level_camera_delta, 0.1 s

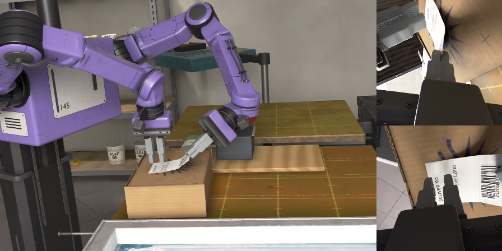R -116 418 1249, 1 99 17, 99 1 -10, 16. L -25 413 1247, -75 48 -46, 57 82 -5, 0. Base. Camera 527, -2 26 96, 100 8 0

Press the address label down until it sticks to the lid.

R502516502501501499500 L500501499500500499499 B500500500
